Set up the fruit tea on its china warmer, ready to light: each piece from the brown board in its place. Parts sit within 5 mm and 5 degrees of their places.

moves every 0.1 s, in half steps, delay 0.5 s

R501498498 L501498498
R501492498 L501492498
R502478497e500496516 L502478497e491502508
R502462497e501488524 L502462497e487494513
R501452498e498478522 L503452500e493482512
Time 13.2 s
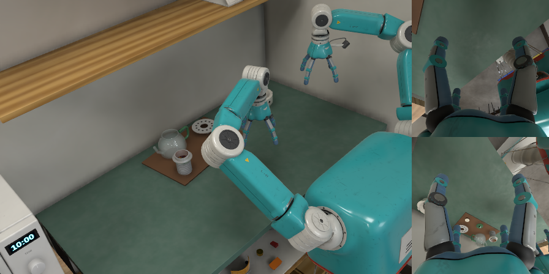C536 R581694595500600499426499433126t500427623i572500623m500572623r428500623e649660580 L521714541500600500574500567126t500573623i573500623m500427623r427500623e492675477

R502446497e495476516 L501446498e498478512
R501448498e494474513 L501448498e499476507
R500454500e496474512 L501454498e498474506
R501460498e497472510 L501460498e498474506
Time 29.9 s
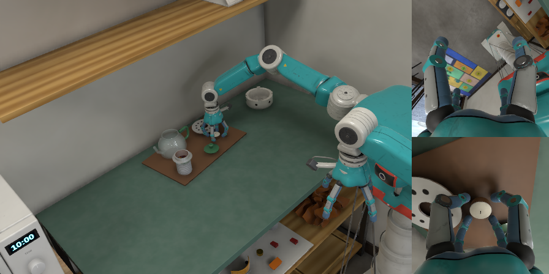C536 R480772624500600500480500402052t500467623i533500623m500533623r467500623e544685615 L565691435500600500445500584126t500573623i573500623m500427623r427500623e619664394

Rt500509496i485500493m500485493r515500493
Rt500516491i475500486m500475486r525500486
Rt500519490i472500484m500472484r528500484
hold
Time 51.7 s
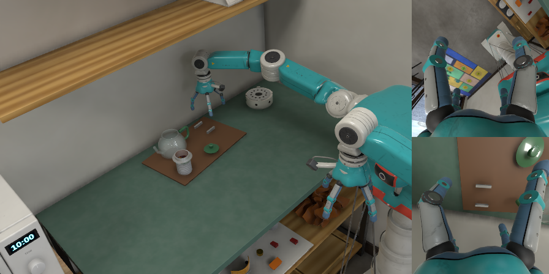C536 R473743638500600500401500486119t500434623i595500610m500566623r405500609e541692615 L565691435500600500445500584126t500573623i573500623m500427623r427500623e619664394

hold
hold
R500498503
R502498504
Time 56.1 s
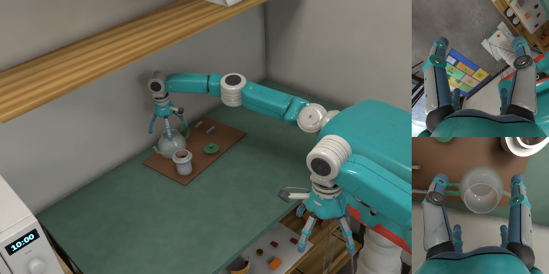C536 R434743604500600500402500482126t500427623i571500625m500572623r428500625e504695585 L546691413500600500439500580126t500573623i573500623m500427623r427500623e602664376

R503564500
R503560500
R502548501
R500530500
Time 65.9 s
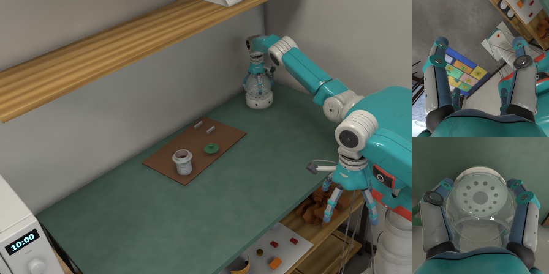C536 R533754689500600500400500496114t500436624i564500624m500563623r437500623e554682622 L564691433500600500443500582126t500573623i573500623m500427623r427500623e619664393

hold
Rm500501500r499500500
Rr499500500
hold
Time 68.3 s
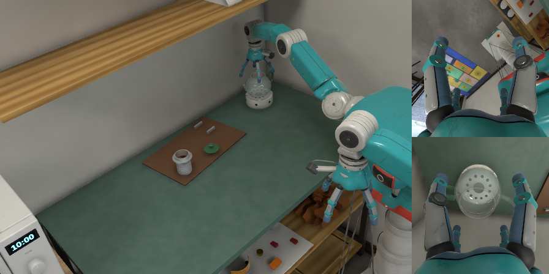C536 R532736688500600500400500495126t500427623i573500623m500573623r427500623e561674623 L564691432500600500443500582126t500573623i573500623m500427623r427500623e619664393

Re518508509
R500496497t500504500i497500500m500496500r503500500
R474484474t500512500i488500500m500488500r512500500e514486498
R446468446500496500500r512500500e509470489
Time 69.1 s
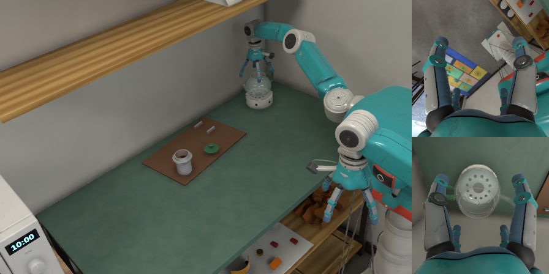C536 R531736687500600500400500495126t500429623i571500624m500571624r429500623e569676626 L564691433500600500443500582126t500573623i573500623m500427623r427500623e619664393

R427508418500494500500t500506500i488500500m500488500r513500500
R428508417500494500500t500507500i490500500m500490500r505500500
R429508415499494502500t500508500i495500500m500495500r505500500e474514497
R432508415499494502500t500508500i497500500m500497500r503500500
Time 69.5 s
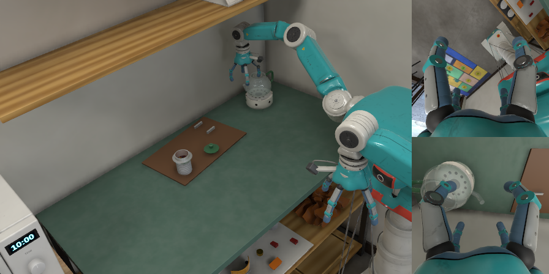C536 R516732671500600500400500490101t500442623i557500623m500557623r444500623e569670623 L564691432500600500443500582126t500573623i573500623m500427623r427500623e619664393

R435506415499494502500t500498500i497500500m500497500
R435508415500494500500t500505500i485500498m500485498r515500498
R435508412500492500500i499500500m500499500r501500500
R438508412500494500500t500512499i489500498m500489498r512500498
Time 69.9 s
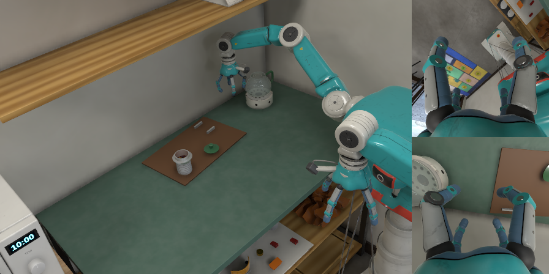C536 R499734653500600501401500485081t500449623i544500623m500544623r455500623e564669621 L564691432500600500443500582126t500573623i573500623m500427623r427500623e619664393

R440508411500494500500t500503500i506500501m500506501r494500501
R443508414499494502500
R461504440499496502500
R480500471i504500500m500504500
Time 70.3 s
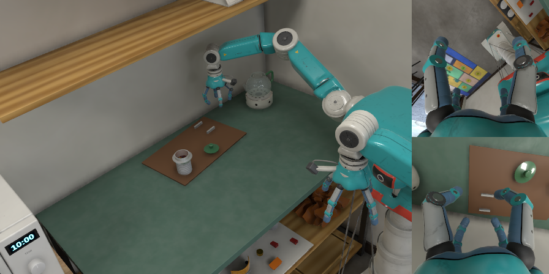C536 R485736634500600500402500480070t500454623i537500623m500537623r463500622e556673620 L564691432500600500443500582126t500573623i573500623m500427623r427500623e619664393

R491498485500498500500
R493500487e489496488
R491502485e490488487
R490498484499498502500e490482484
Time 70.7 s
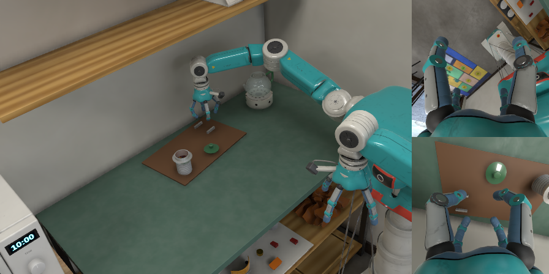C536 R472738615500600500403500476066t500459623i539500623m500539623r461500623e545681616 L564691432500600500443500582126t500573623i573500623m500427623r427500623e619664393

R491496483e488486486
R491494483e488488486
R491496485e490492487
R492498488e490494487
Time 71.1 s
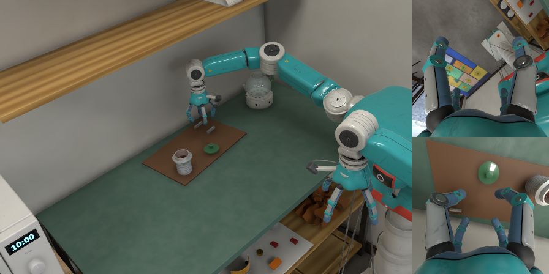C536 R469739611500600500403500475069t500459623i541500623m500541623r459500623e542683614 L564691433500600500443500582126t500573623i573500623m500427623r427500623e619664393

R493498487500498500500e489494488
R493498487e493494489
R488500477500498500500e483490479 L502498501
R467502445500496500500e464492456
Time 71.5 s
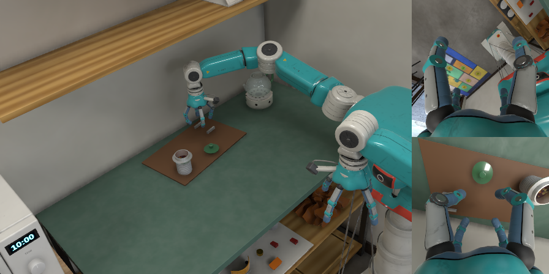C536 R467739607500600500403500474069t500459623i542500623m500542623r459500623e539680611 L564691432500600500443500582126t500573623i573500623m500427623r427500623e619664393

R451504417502494501500e447494435
R448508405502494501500e446500426
R448508405500494500500e448512420
R455510415500494500500
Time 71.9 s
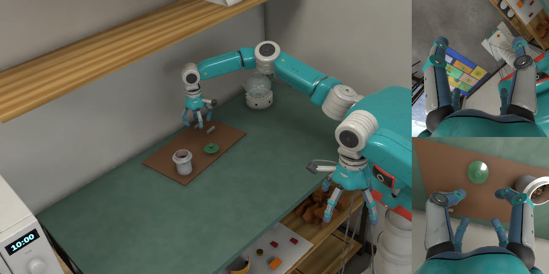C536 R465739604500600500404500473069t500459623i542500623m500542623r459500623e537678608 L564691433500600500443500582126t500573623i573500623m500427623r427500623e619664393

R465512428499494502500
R474512449499496502500
R487510472
R496506489
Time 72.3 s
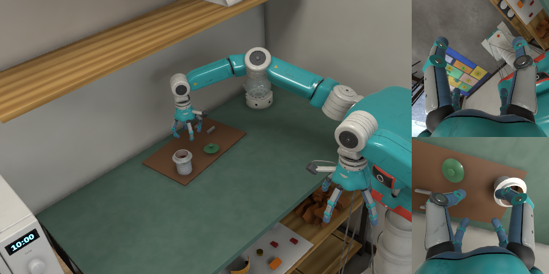C536 R454741586500600500405500469069t500459623i542500623m500542623r459500623e527677595 L564691432500600500443500582126t500573623i573500623m500427623r427500623e619664393

hold
R502496501
hold
hold
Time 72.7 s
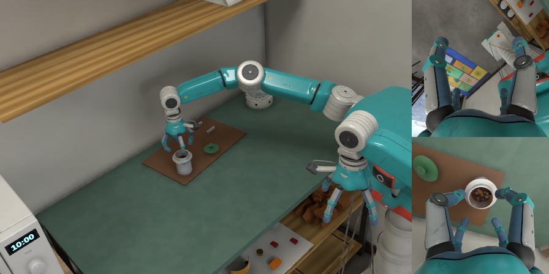C536 R447744572500600500406500466069t500459623i542500623m500542623r459500623e519682581 L564691432500600500443500582126t500573623i573500623m500427623r427500623e619664393

hold
hold
hold
R507508503
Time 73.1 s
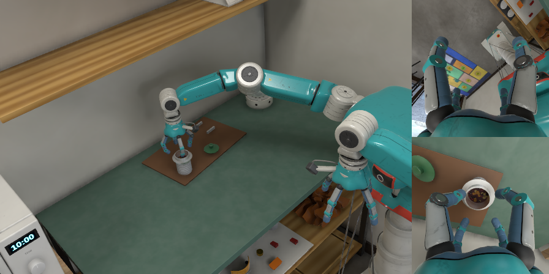C536 R447745571500600500406500466069t500459623i542500623m500542623r459500623e518683580 L564691432500600500443500582126t500573623i573500623m500427623r427500623e619664393

R512522507
R509528507
R505528504
R503522500
R500514500
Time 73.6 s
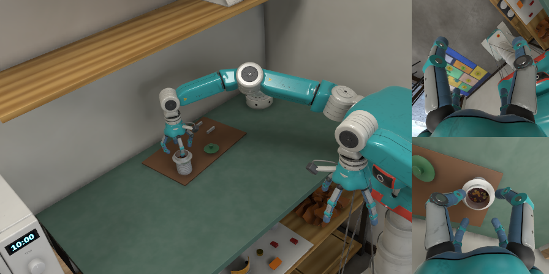C536 R447745571500600500406500466069t500459623i542500623m500542623r459500623e518683580 L564691432500600500443500582126t500573623i573500623m500427623r427500623e619664393

R502506501
hold
hold
Rt500504500i496500500m500496500r504500500
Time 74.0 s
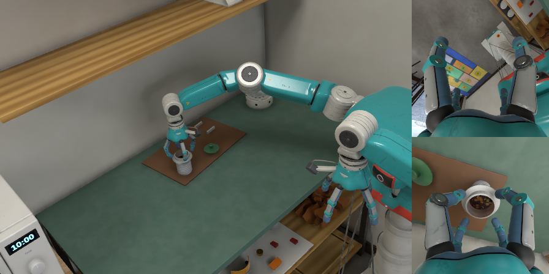C536 R448752572500600500406500466069t500459623i542500623m500542623r459500623e519684582 L564691433500600500443500582126t500573623i573500623m500427623r427500623e619664393

R502496501t500512500i488500500m500488500r512500500
Rt500512500m500488500r512500500
Rt500511500i488500500m500488500r512500500
Rt500503499i496500499m500495499r505500499
Rt500508497i488500496m500487496r513500496
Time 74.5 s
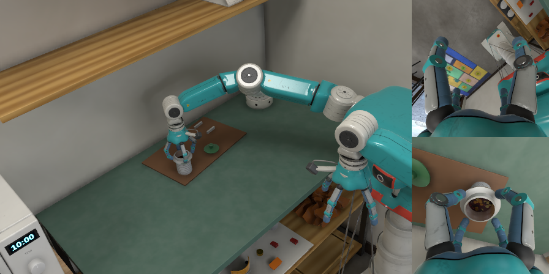C536 R448753572500600500406500466069t500459623i542500623m500542623r459500623e519685582 L564691432500600500443500582126t500573623i573500623m500427623r427500623e619664393

Rt500513495i481500493m500480492r520500492
Rt500514495i481500493m500480492
hold
Rm500481493
hold
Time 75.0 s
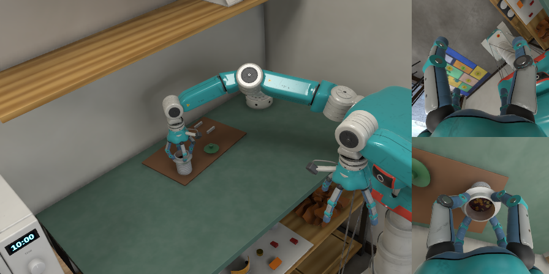C536 R448753572500600500406500466053t500467624i533500624m500534624r466500624e519685582 L564691432500600500443500582126t500573623i573500623m500427623r427500623e619664393

hold
R502476501
R505456507500498500500
R522444527
